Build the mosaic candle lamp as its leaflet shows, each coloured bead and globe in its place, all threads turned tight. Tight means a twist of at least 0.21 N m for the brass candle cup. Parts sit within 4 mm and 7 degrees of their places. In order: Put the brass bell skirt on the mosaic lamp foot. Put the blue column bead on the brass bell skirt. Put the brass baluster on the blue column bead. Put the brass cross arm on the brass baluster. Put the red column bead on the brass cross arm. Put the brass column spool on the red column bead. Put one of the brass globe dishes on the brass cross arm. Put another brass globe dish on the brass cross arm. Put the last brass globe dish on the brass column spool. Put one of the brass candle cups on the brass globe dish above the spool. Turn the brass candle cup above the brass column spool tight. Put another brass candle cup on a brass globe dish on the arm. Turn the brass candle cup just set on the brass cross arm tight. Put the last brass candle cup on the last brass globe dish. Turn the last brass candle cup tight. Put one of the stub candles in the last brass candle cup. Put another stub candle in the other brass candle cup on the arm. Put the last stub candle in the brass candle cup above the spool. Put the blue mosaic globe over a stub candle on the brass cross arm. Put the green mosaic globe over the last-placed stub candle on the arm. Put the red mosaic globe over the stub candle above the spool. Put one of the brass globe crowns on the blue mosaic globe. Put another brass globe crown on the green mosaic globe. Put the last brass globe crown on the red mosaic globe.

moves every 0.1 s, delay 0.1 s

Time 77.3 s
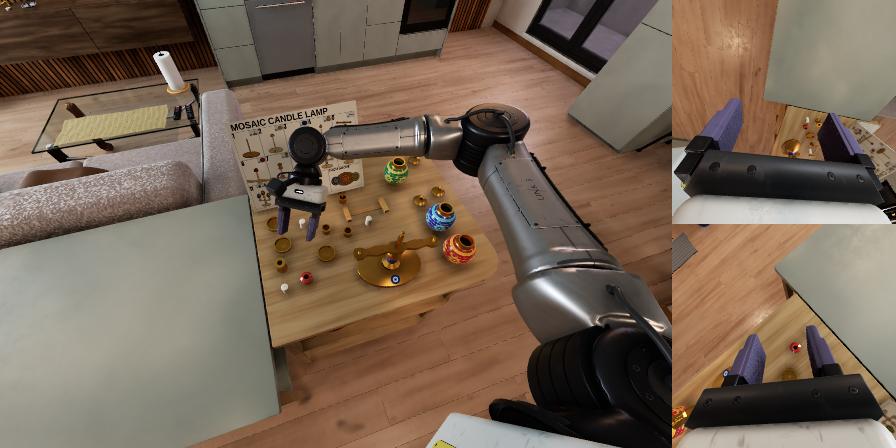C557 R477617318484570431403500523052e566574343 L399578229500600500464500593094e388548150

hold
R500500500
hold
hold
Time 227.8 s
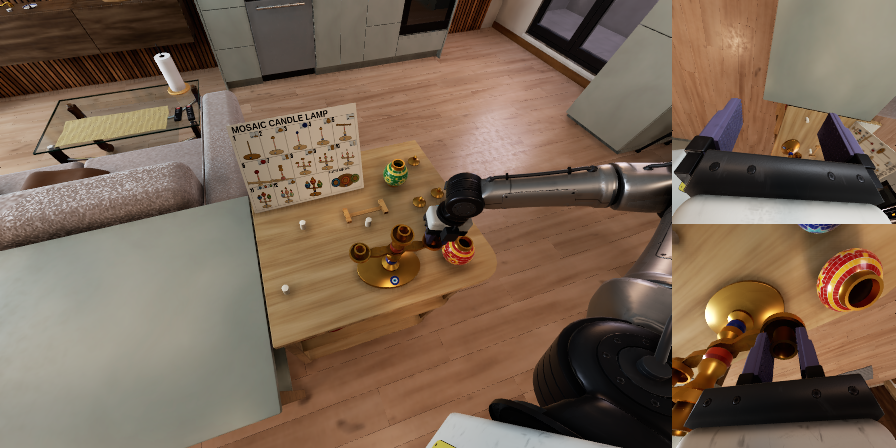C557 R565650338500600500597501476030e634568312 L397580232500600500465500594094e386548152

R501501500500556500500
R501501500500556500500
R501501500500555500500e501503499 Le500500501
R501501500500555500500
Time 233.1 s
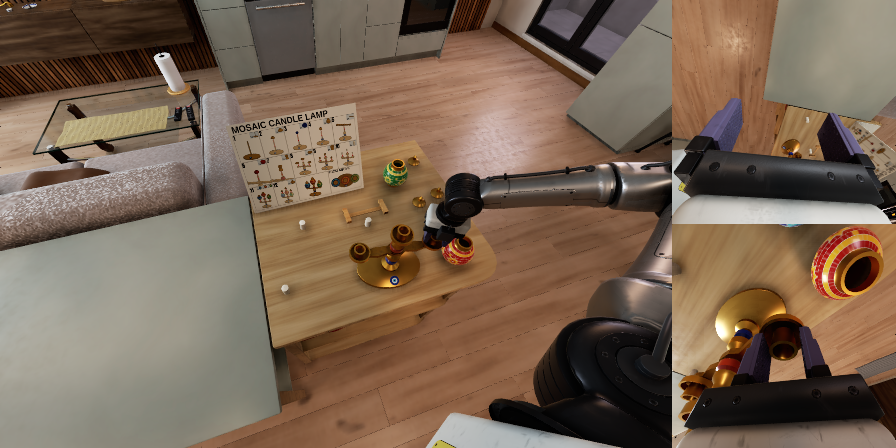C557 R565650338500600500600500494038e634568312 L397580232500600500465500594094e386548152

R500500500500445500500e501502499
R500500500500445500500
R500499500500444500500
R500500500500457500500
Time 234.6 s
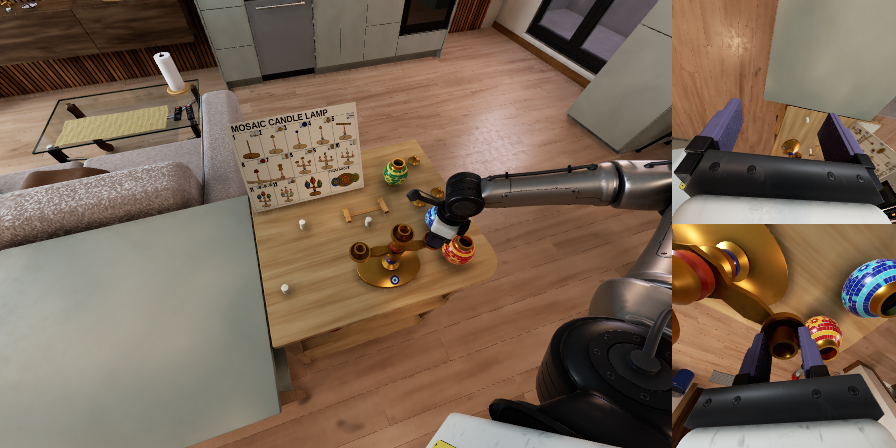C557 R567650336500600500549500587030e636568310 L399579229500600500464500593094e388548149

hold
R500500500500512500500
R500500500500534500500
R500500500500550500500
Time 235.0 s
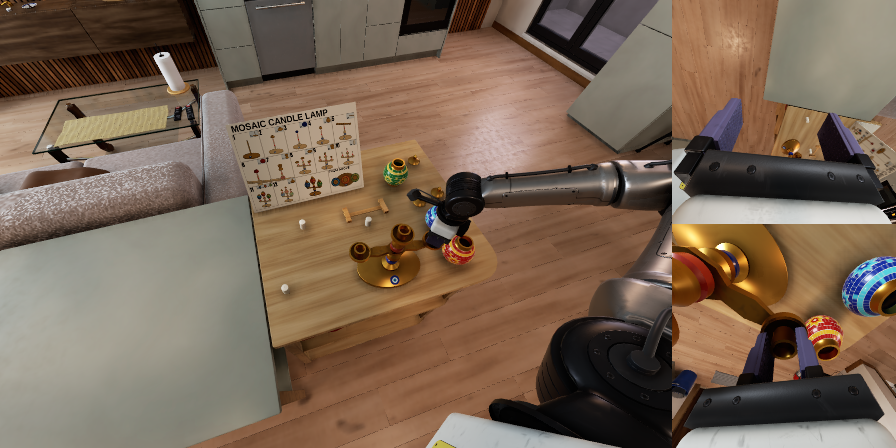C557 R567650336500600500555500584029e636568310 L399579229500600500464500593094e388548149

R500500500500555500500
R500500500500556500500
R500500501500556500500e501503498 Le499500500
R500500501500555500500
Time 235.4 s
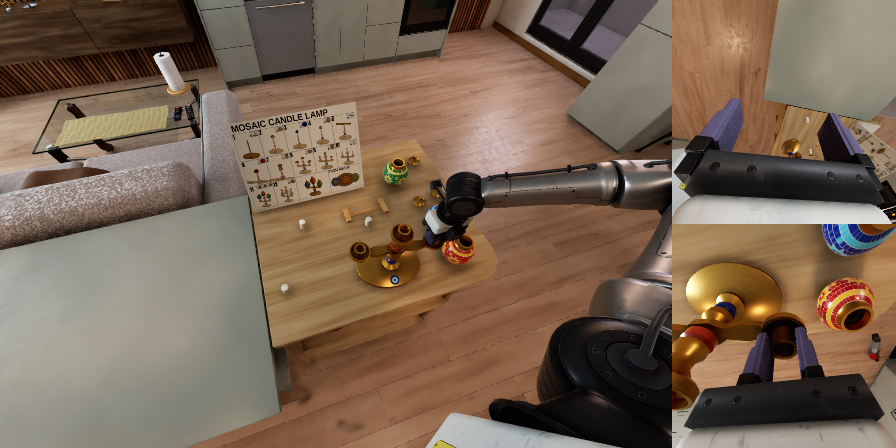C557 R567650336500600500599500511029e636568310 L399579229500600500464500593094e388548150

R500500501500556500500
R501500501500556500500
R501500501501556500500
R501500500501556500500
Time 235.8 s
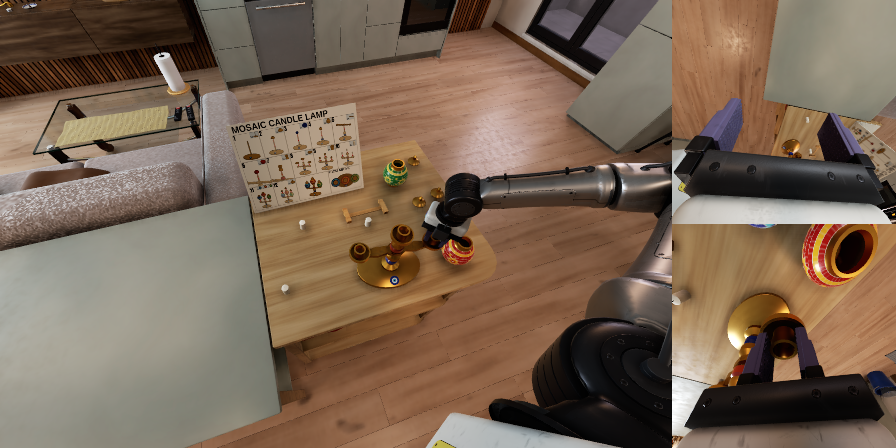C557 R565651338500600500576500435029e634569312 L397580232500600500465500593094e386548152

R501500500500556500500
R501500500500555500500
R501500500500555500500
R501500500500555500500e501503498 Le500500501
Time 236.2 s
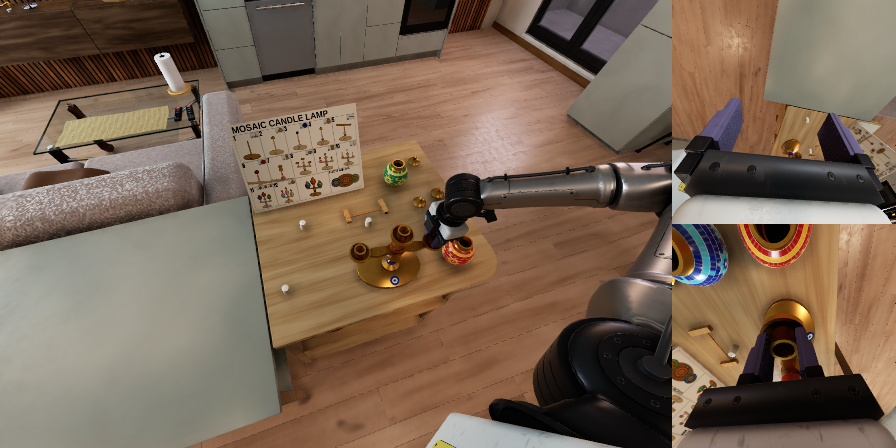C557 R565651338500600500504500400029e634568312 L397580232500600500465500594094e386548152

R501500500500556500500
R501500500500556500500
R501500500500556500500
R501500500500555500500
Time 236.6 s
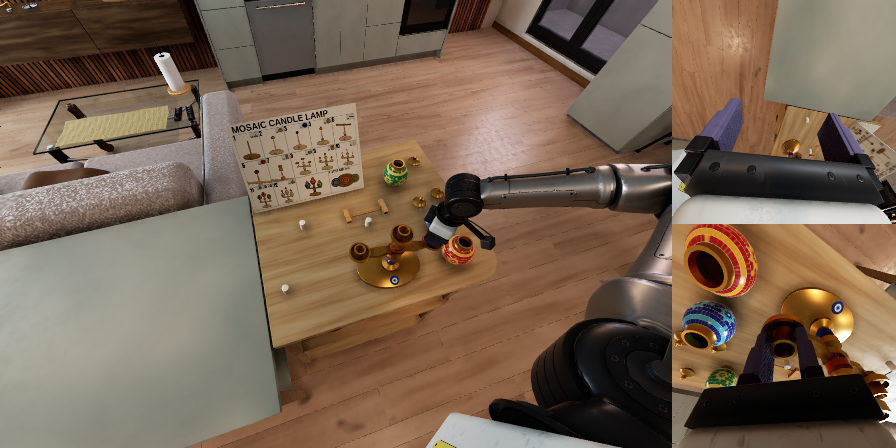C557 R565651338500600500429500430029e634569312 L397580232500600500465500594094e386548152

R501500499500556500500
R501500499500556500500
R501500499500555500500
R500500499500555500500e500502499
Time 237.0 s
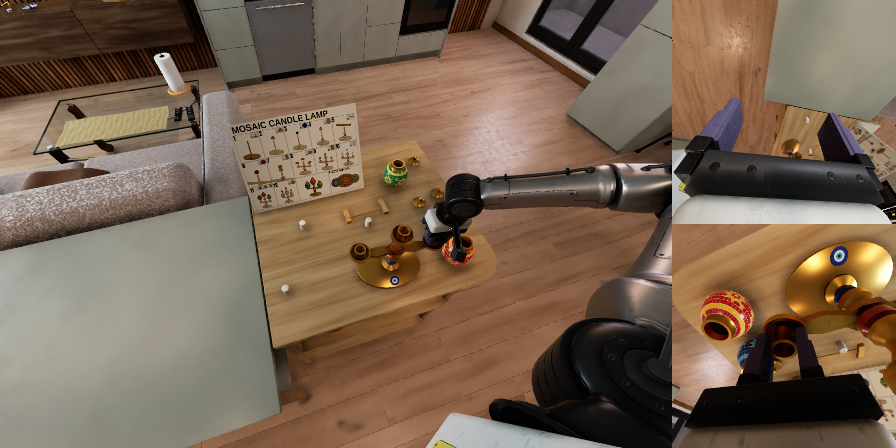C557 R565651338500600500400500505029e634569312 L397580232500600500465500594094e386548152

R500500499500556500500
R500500499500556501500
R500500499500555501500
R500500500500555500500
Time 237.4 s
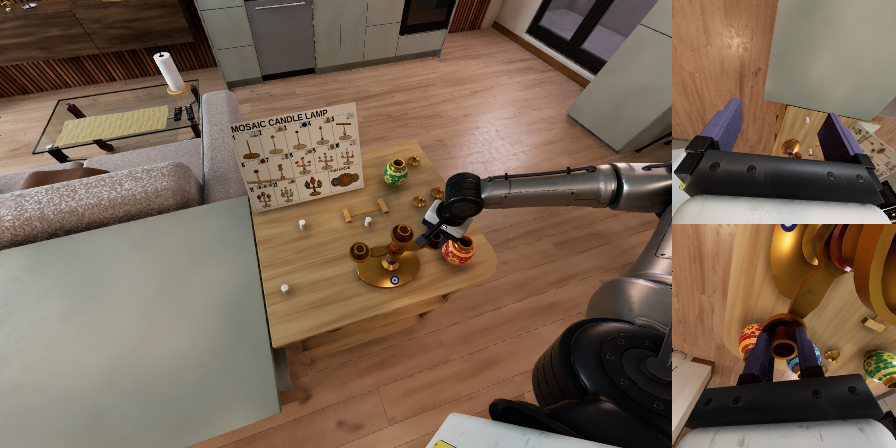C557 R567650336500600500435500576029e636569310 L399579229500600500464500593094e388548150

R500500500500556500500
R500500500500544500500
R500500500500521500500
hold
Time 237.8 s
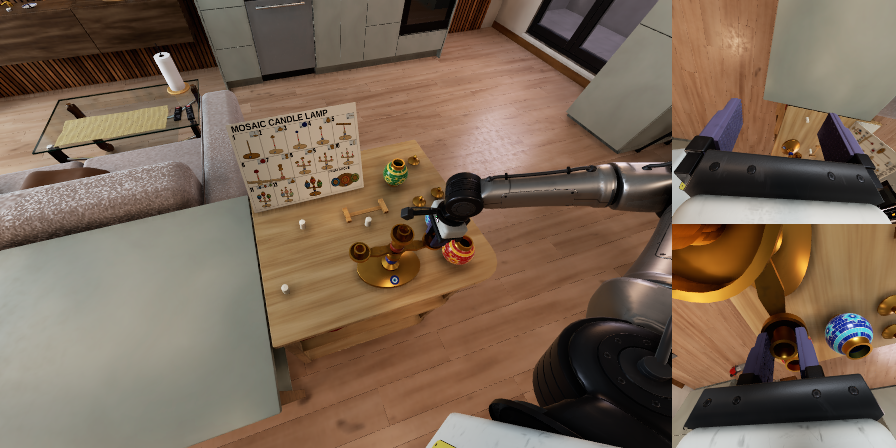C557 R567650336500600500499500600029e636569310 L399580229500600500464500593094e388549150

R500500500500501500500
hold
hold
R500500500500500500510
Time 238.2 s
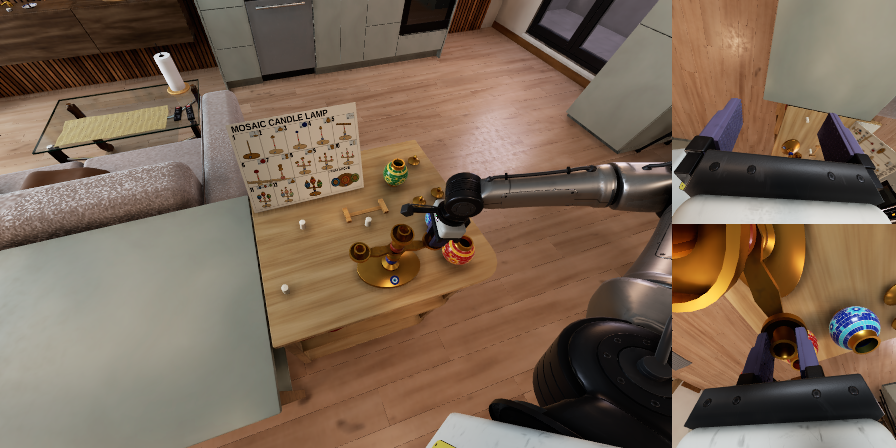C557 R567650336500600500501500600029e636569310 L399580229500600500464500593094e388549150

R500500500500500500509
hold
hold
hold
hold
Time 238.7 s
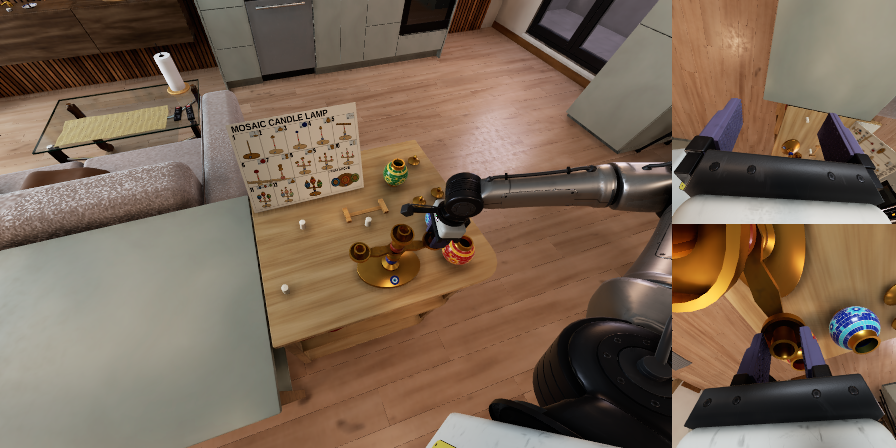C557 R567650336500600500501500600038e636569310 L399580229500600500464500593094e388549150

R500500500500487500500
R500500500500465500500
R500500500500450500500
R500500500500445500500
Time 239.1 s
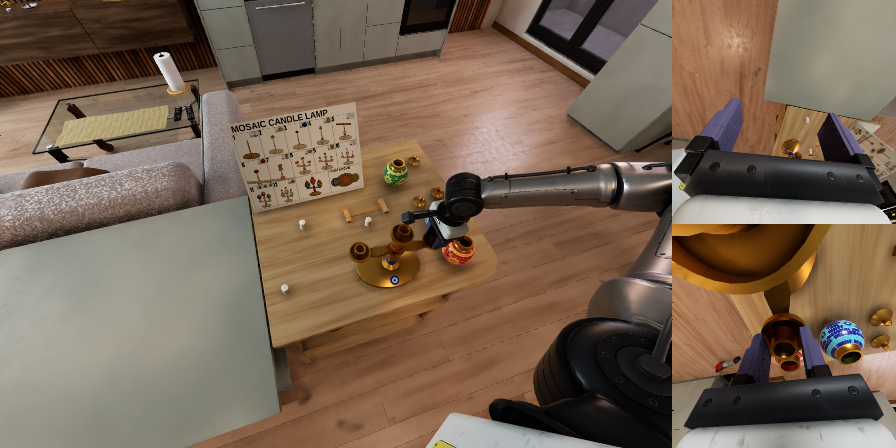C557 R567650336500600500458500591038e636568310 L399580229500600500464500593094e388549150

R500500500500445500500
R500500500500445500500
R500500500500444500500
R500500500500444500500
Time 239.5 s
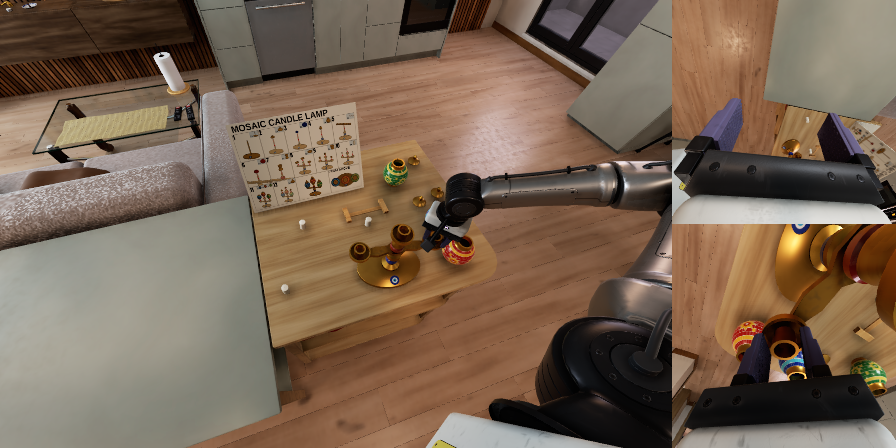C557 R567650336500600500405500531038e636568310 L399580229500600500464500593094e388549150

R500500500500445500500
R500500500500445500500e501501500
R500500500500444500500
R500500500500444500500
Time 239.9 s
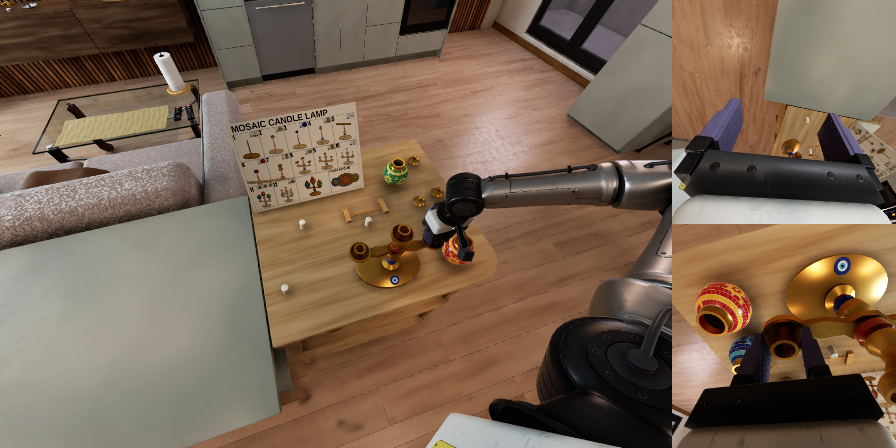C557 R567650336500600500408500461038e636568310 L399579229500600500464500593094e388548150

R500500500500445500500
R500500500500445499500
R500500500500444499500
R500500500500444500500e501502500
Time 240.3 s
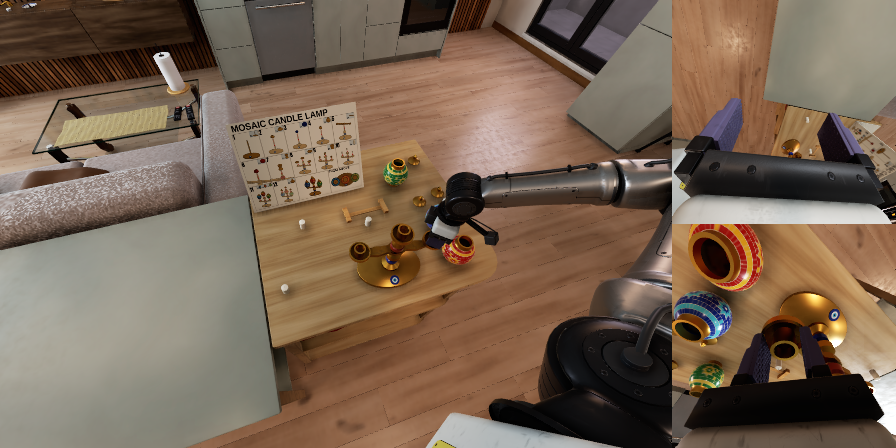C557 R567650336500600500466500406038e635567310 L399579229500600500464500593094e388548150

R500500500500444500500
R500499500500445500500
R500500500500445500500
R500500501500444500500
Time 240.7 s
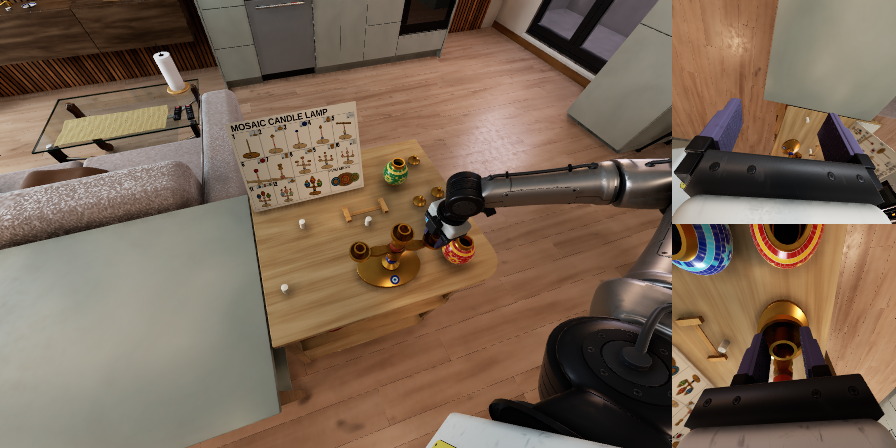C557 R567650336500600500546500411038e636567310 L399579229500600500464500593094e388548150

R500500500500444500500
R500500500500444500500
R500500500500445500500
R500500500500445500500e501502499 Le499500500
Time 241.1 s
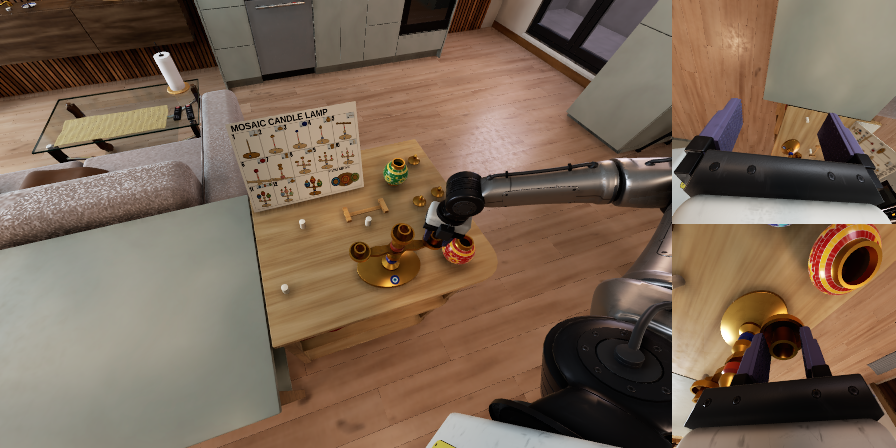C557 R567650336500600500599500484038e635566311 L399579229500600500464500593094e388548150

R500500500500444500500
R499500500500444500500
R500501499500445500500
R500499500500445500500
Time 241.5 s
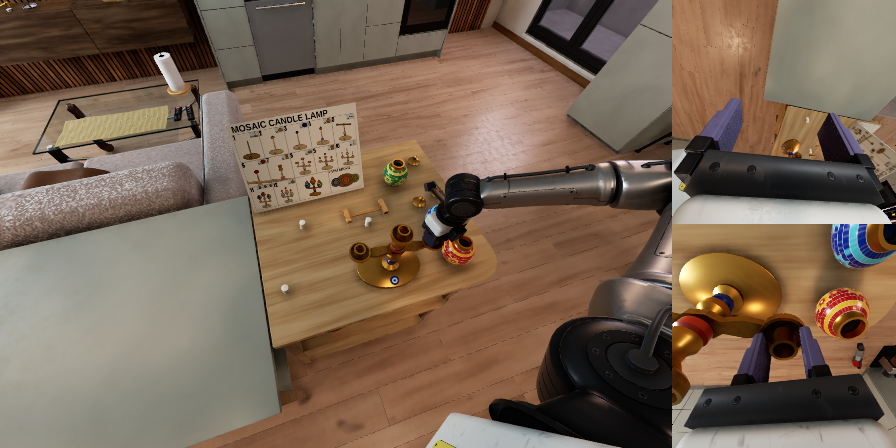C557 R567651336500600500579500562038e635568311 L399580229500600500464500593094e387549150

R501500500500457500500
R500500500500478500500
hold
hold
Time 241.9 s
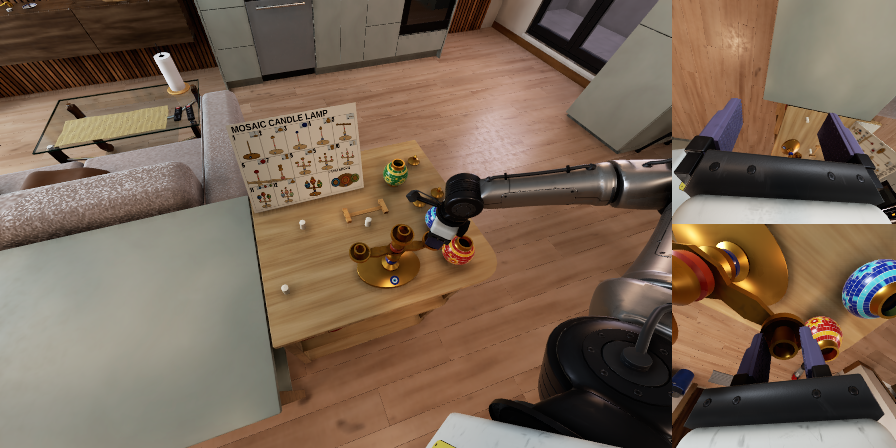C557 R567651336500600500548500588038e635567311 L399580229500600500464500593094e387549150

hold
R500500500500501500462
hold
hold
hold
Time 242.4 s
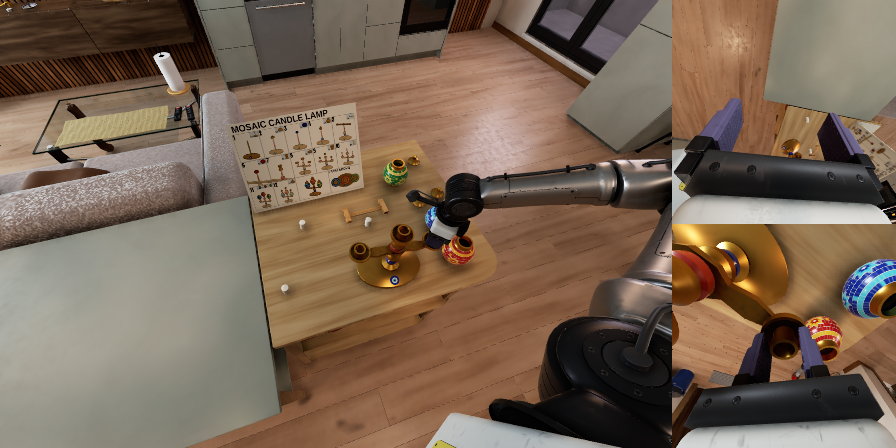C557 R567651336500600500549500587029e635567311 L399580229500600500464500593094e387549150

hold
hold
R500500500500512500500
R500500500500534500500
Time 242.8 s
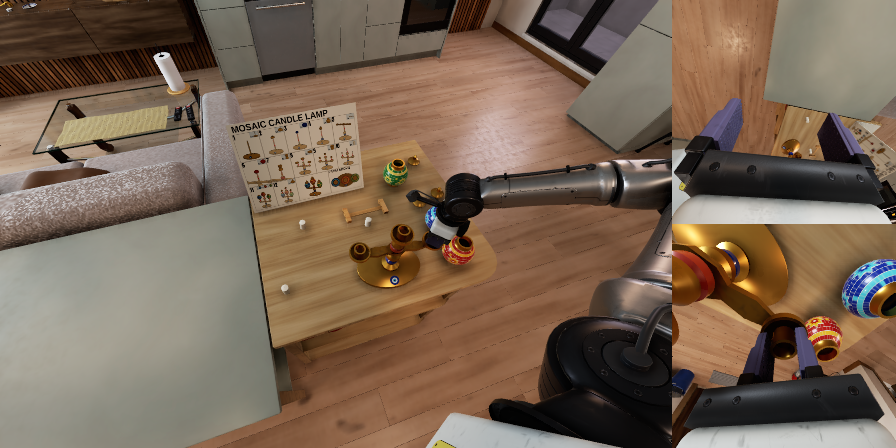C557 R567651336500600500555500584029e635567311 L399580229500600500464500593094e387549150

R500500500500550500500
R500500500500555500500
R500500500500555500500e501502499
R500500500500555500500
